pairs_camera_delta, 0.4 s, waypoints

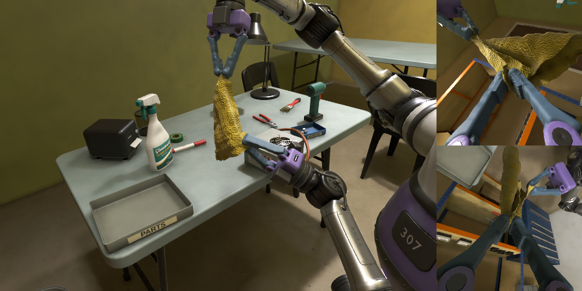R 12 -164 620, -11 99 7, 88 13 -46, 2. L 66 -7 643, -85 -52 0, -28 47 84, 1. Camera 548, -7 -87 -48

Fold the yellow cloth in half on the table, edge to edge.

R: position x=-23 y=-13 z=+59 rotation rx=+0.3 ry=-2.8 rz=-1.0 grip=-2 | L: position x=-4 y=-19 z=+27 rotation rx=+7.7 ry=+14.3 rz=-6.8 grip=-1
